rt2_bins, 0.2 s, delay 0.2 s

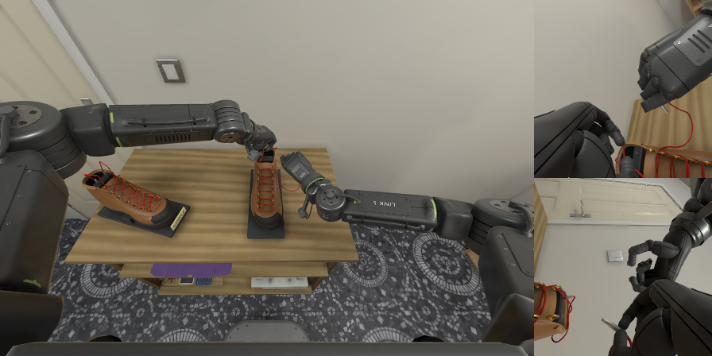R 566 -74 277, 87 -3 -49, 34 76 56, 0, tips 15 31 90, 16 45 92, 5 37 54, -8 36 48, -18 35 44. L 572 11 307, 16 4 -99, -67 74 -8, 7, tips 14 -26 90, 15 -53 92, 5 -36 62, -8 -34 55, -18 -32 50. Base. Head 0 50. Camera 132 0 718, 64 0 -77, 0 -100 0

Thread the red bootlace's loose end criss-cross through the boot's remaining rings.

0 132 127 126 151 136 124 253 128 128 128 128 128 128 128 128 128 128 128 128 128 128 128 131 135 123 121 110 147 234 128 128 128 128 128 128 128 128 128 128 128 128 128 128 128 128 128 128 128 128
